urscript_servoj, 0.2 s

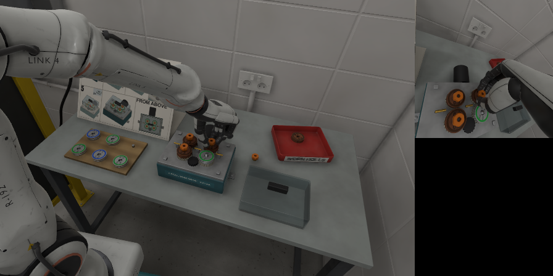R joints 23 1 127 -40 23 41, 532 -224 123, -1 0 -100, 75 -66 -1, 17, tips 21 46 176, 34 84 178, 9 85 178, -14 60 80, -31 59 72. Torso joints 483. Base. Camera -70 -294 699, 72 10 -68, 18 -98 4
servoj([0.3998, 0.0103, 2.2226, -0.6907, 0.4049, 0.7097])
rq_move(223)
set_thumb([0.021, 0.046, 0.176])
set_index([0.034, 0.084, 0.178])
set_middle([0.009, 0.085, 0.178])
set_ring([-0.014, 0.060, 0.080])
set_little([-0.031, 0.059, 0.072])
set_torso([0.483])
set_base([0.000, 0.000, 0.0000])

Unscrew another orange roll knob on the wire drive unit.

servoj([0.4467, 0.0048, 2.2277, -0.3917, 0.3326, 0.3229])
rq_move(250)
set_thumb([0.022, 0.059, 0.173])
set_index([0.032, 0.076, 0.175])
set_middle([0.009, 0.078, 0.176])
set_ring([-0.014, 0.061, 0.080])
set_little([-0.030, 0.059, 0.073])
set_base([0.000, 0.000, -0.0002])
